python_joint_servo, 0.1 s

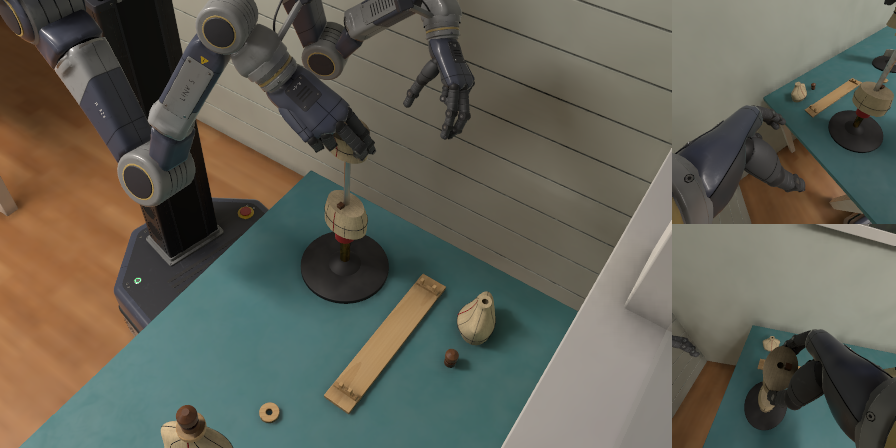R joints -5 52 -21 103 20 -106 47, 508 17 331, 0 42 -91, 100 0 0, 63, tips 15 11 125, 24 94 127, 7 84 125, -10 43 56, -22 42 51. L joints 41 27 -13 105 45 -101 -4, 470 266 200, -3 -42 -91, -100 9 0, 92, tips 15 7 124, 23 -100 125, 7 -100 125, -10 -40 66, -21 -39 60. Torso joints 549. Base. Camera 1035 -482 989, -47 44 -77, 67 74 1
right.servo_j([-0.095, 0.900, -0.364, 1.801, 0.342, -1.849, 0.819])
right.gripper.move(0.063)
right.move_thumb(0.015, 0.011, 0.125)
right.move_index(0.024, 0.094, 0.127)
right.move_middle(0.007, 0.084, 0.125)
right.move_ring(-0.010, 0.043, 0.056)
right.move_little(-0.022, 0.042, 0.051)
left.servo_j([0.709, 0.463, -0.221, 1.832, 0.777, -1.767, -0.064])
left.gripper.move(0.092)
left.move_thumb(0.015, 0.007, 0.124)
left.move_index(0.023, -0.100, 0.125)
left.move_middle(0.007, -0.100, 0.125)
left.move_ring(-0.010, -0.040, 0.066)
left.move_little(-0.021, -0.039, 0.060)
torso.move(0.549)
base.move(0.000, 0.000, 0.000)

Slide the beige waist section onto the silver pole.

right.servo_j([-0.090, 0.858, -0.374, 1.808, 0.327, -1.817, 0.812])
right.gripper.move(0.048)
right.move_thumb(0.015, 0.028, 0.123)
right.move_index(0.024, 0.091, 0.127)
right.move_middle(0.006, 0.071, 0.123)
right.move_little(-0.021, 0.041, 0.051)
left.move_middle(0.007, -0.101, 0.125)
left.move_ring(-0.010, -0.041, 0.066)
